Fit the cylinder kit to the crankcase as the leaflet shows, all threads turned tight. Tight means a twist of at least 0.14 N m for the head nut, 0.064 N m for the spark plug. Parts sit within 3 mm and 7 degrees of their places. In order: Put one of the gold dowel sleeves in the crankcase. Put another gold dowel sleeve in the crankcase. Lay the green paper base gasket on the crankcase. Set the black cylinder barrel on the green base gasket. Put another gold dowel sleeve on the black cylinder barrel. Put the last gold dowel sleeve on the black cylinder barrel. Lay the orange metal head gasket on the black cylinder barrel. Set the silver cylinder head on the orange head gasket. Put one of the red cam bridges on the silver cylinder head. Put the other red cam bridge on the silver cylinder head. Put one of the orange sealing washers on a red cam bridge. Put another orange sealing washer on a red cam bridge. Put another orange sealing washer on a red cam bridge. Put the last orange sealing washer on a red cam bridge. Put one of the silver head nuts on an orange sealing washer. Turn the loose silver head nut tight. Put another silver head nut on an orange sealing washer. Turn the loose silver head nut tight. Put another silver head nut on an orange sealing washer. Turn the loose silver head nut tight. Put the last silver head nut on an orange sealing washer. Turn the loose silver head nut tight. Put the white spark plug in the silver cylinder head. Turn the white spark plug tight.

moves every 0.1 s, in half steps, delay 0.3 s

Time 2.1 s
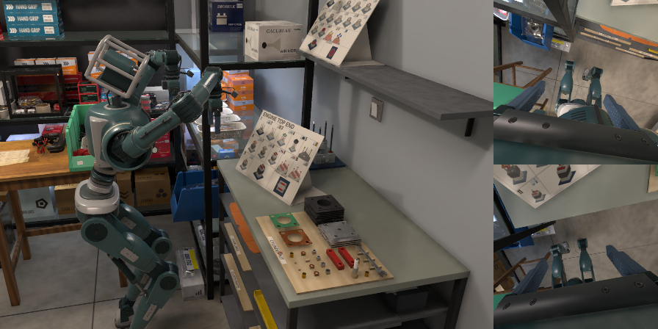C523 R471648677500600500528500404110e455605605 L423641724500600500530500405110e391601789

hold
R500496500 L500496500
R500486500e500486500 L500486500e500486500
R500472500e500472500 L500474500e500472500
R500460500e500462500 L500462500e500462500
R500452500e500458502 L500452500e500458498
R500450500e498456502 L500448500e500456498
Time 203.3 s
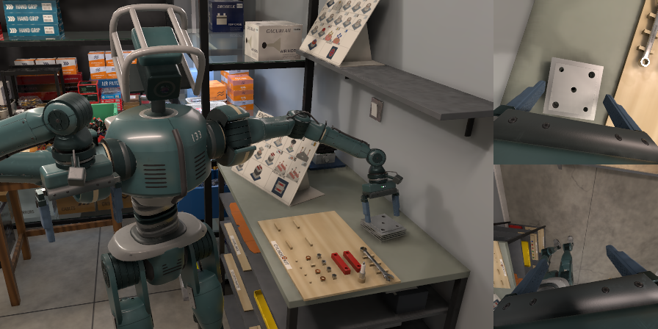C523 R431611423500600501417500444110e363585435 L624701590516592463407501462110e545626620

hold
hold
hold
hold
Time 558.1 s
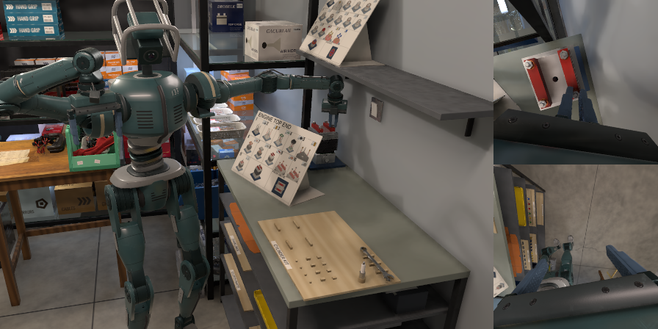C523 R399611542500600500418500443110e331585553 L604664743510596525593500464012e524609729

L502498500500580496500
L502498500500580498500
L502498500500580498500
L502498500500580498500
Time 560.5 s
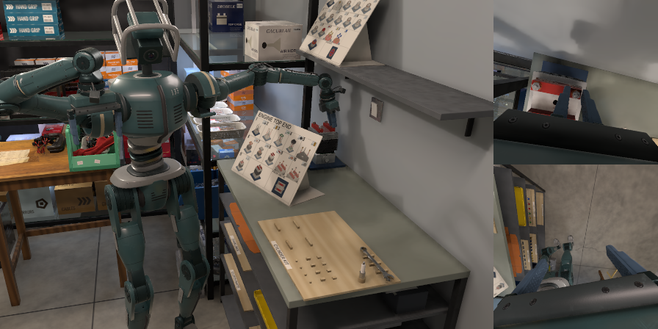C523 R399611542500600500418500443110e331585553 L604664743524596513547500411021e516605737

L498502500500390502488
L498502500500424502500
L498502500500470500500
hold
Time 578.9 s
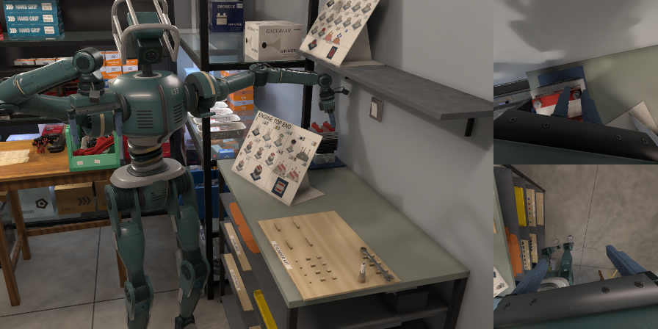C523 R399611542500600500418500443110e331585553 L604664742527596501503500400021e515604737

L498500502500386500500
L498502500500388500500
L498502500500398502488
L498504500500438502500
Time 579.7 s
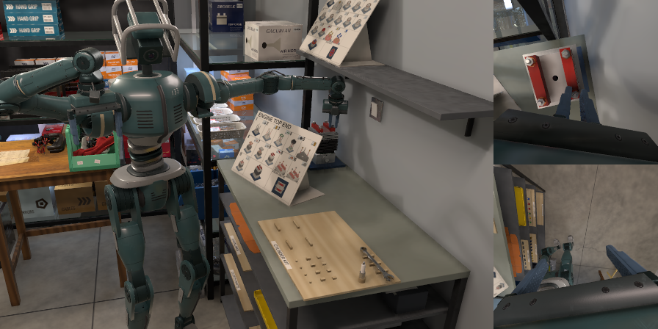C523 R399611541500600500418500443110e331585553 L604664743503596527599500488013e527611724

L504502500500566498500e469472542
L504502500500580498500
L504500500500582498500
L504500500500582498500
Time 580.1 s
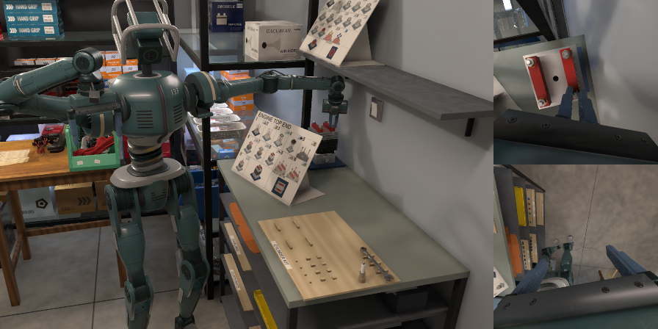C523 R399611541500600501418500443110e331585553 L604664743508596527596500471013e524608728

L504500500500580498500
L502500500500580498500
L502500500500580498500
L502500500500582498500
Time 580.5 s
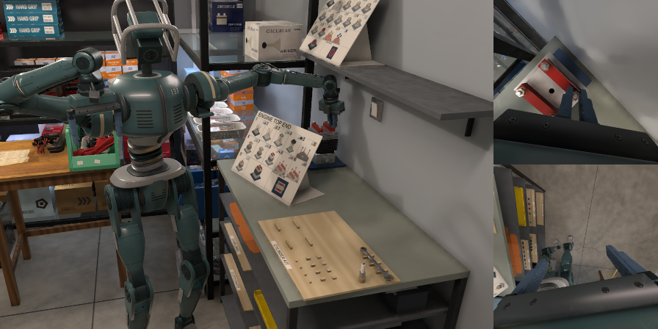C523 R399611541500600501418500443110e331585553 L604664742521596517562500422012e518604735

L502500502500580498500
L502500502500580498500
L502498502502580496500
L502498502502580496500
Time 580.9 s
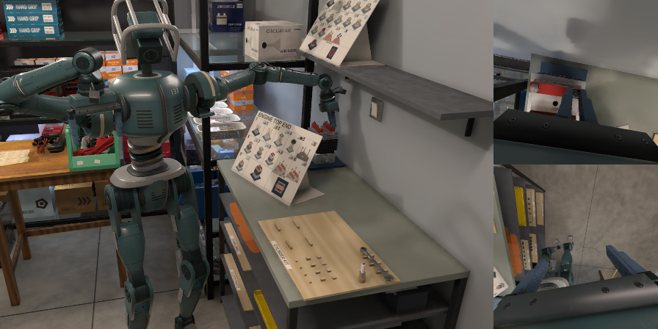C523 R399611542500600501418500443110e331585553 L604664742527596501507499400013e515604738

L502498502500572498500
L502498502500544498500
hold
hold
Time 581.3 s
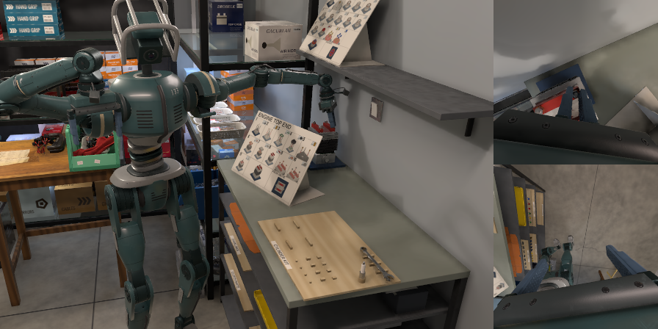C523 R399611542500600500418500443110e331585553 L604664741523596486450499413012e519608734

hold
hold
L502498504500498498509
hold
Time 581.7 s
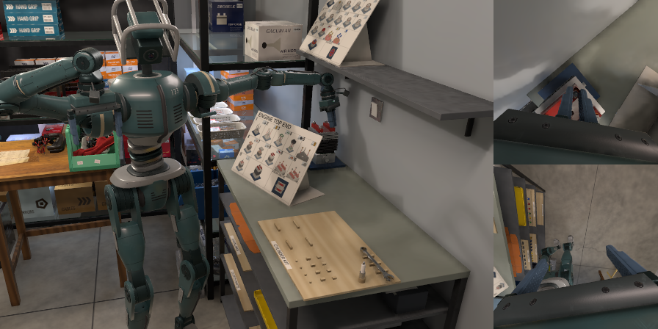C523 R399611542500600500418500443110e331585553 L604664741521596483439499420012e520609734

L502498502
hold
L500500500500492500500
L500500502500458502500
L500500504500420502500
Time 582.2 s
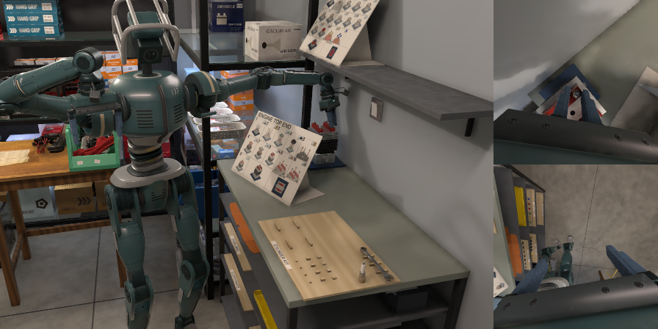C523 R400611542500600500418500443110e331585553 L604664742522596483440499420021e519608734

L500502502500400502500
L500502502500394502500
L500502502500390502500
L500502502500388502500
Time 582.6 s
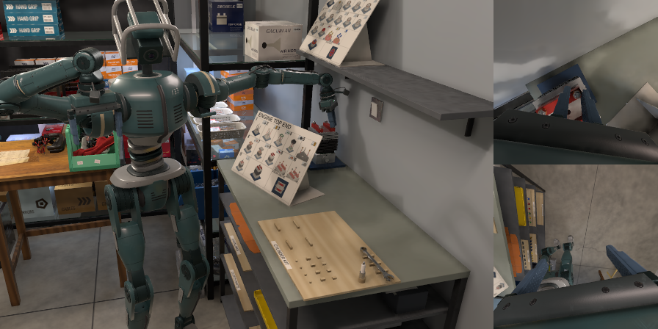C523 R399611542500600500418500443110e331585553 L604664742527596493476500403021e515605738

L500502502500388502500
L498502502500386502500
L498502500500386502500
L498500500500388502488
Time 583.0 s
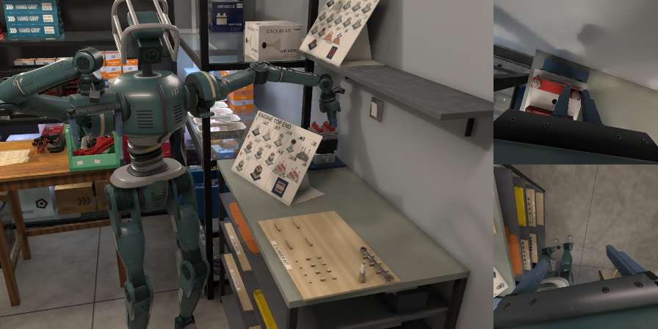C523 R399611542500600500418500443110e331585553 L604664742523596515553500415021e518603734

L498502500500420502500
L498504498500466500500
hold
hold
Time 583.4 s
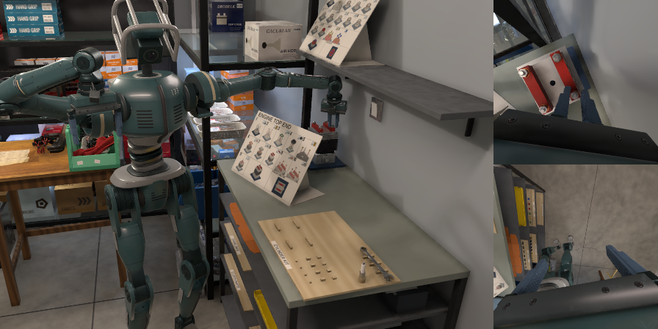C523 R400611542500600500418500443110e331585553 L604664743505596527598501481013e527611724

L502504498500526500500
L504504498498558498500
L504502498498576498500e465468544
L504502498500582498500
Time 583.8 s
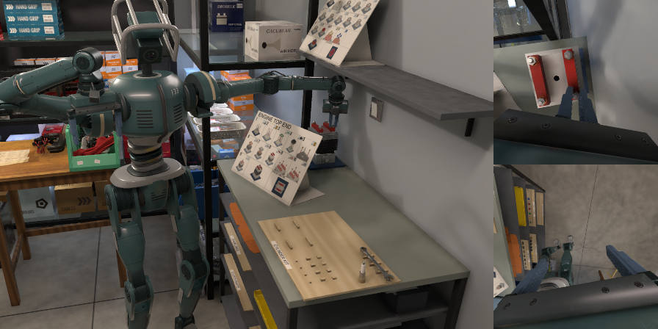C523 R399611542500600500418500443110e331585553 L604664743504596528599500487012e527610725

L502502498500582500500
L502502498500580500500
L502502498500580498500
L500502498500580498500
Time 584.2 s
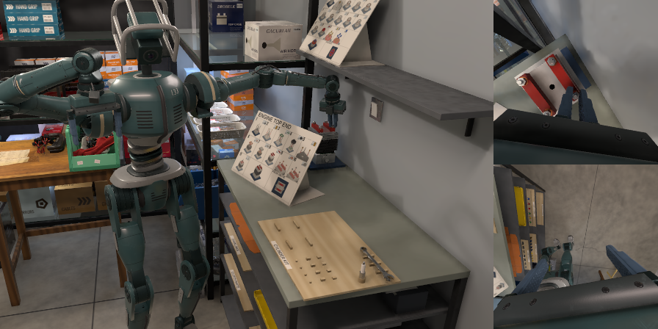C523 R399611542500600501418500443110e331585553 L604664743518596521577500436013e519604733

L500502500500580498500
L500502500500580500500
L500500500502580500500
L500500502502580498500
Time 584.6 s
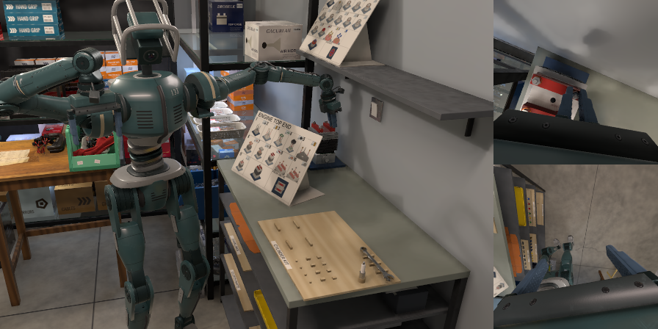C523 R399611542500600501418500443110e331585553 L604664742527596507528499404012e515603737

L500500502500580498500
L500500502500580498500
L500500504502556498500
L500500504502524498500
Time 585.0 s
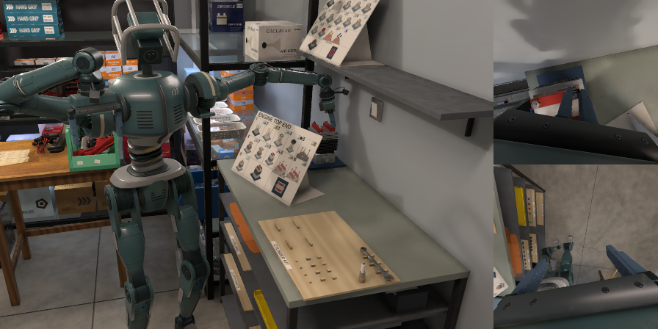C523 R399611541500600501418500443110e331585553 L604664741526596491469499405013e517606736

hold
hold
hold
L502500506500498500509
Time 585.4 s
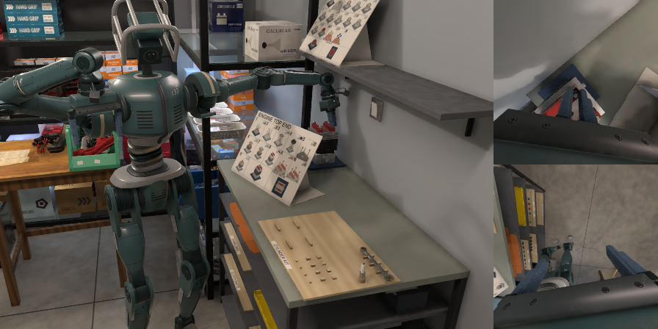C523 R399611541500600501418500443110e331585553 L604664741522596482439499420012e519608734

hold
hold
hold
L500498500502492500500
L500498500502458502500
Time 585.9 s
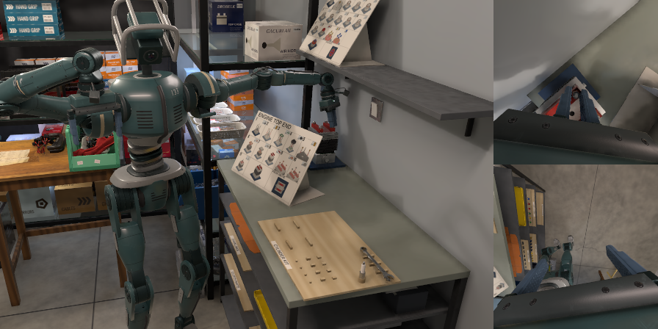C523 R400611542500600500418500443110e332585553 L604664742522596482440499420021e520609734

L500500504500420502500
L500502504500400502500
L500502502500394502500
L500502500500390502500
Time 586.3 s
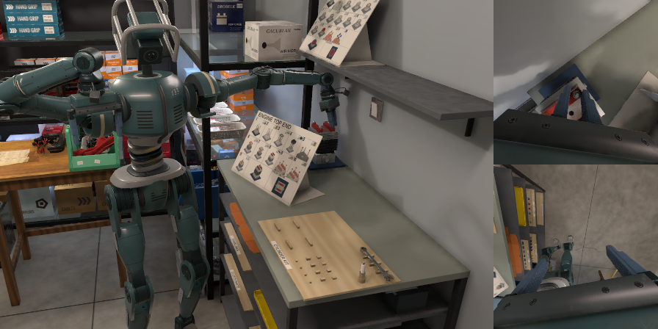C523 R400611542500600500418500443110e332585553 L604664742524596488458500409021e517606737

L500502502500388500500
L500502502500386500500
L498502502500386502500
L498502500500386502500
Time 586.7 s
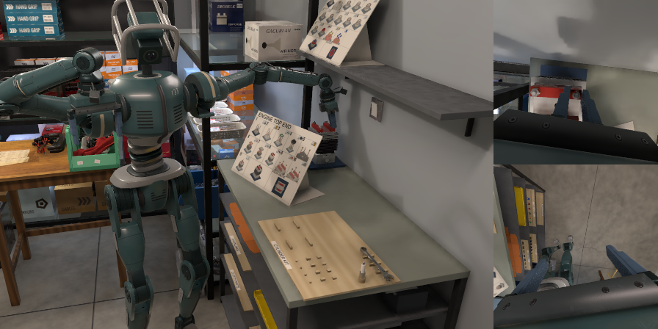C523 R399611542500600500418500443110e332585553 L604664742525596510535500406021e517602736

L498500500500388502485
L498502500500420502500
L498504498500466500500
hold
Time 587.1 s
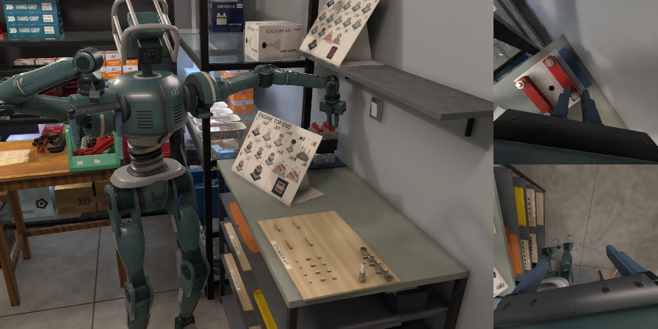C523 R399611542500600500418500443110e332585553 L604664743510596526593500463021e526609726

hold
L502504498498518500500
L504504498498542498500
L504504498498556498500
